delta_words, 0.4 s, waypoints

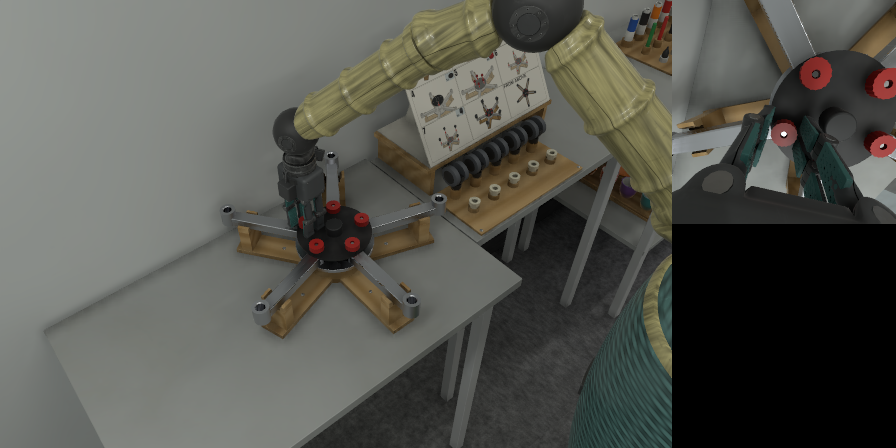R -104 925 933, 0 100 0, 72 0 -69, 36. Camera 1033, -3 71 70, 100 4 0

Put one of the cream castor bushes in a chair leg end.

R down 2 near 2 tipaway 0 open 2
